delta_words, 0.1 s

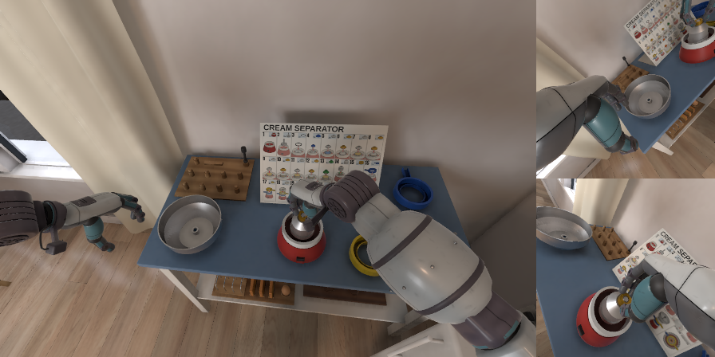R 66 646 406, -2 100 3, -47 -3 88, 21, tips 16 37 153, 34 77 153, 9 80 155. L -422 589 339, 0 100 0, -42 0 -91, 76, tips 21 -9 153, 34 -106 154, 9 -106 154. Base. Camera 810, -4 76 65, 100 6 0

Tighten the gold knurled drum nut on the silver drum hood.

R left 1 away 1 cw 12 close 15t511526492i498492498m500488495 L down 1 tipaway 0 open 1t500500500i500500500m500500500 B500500500
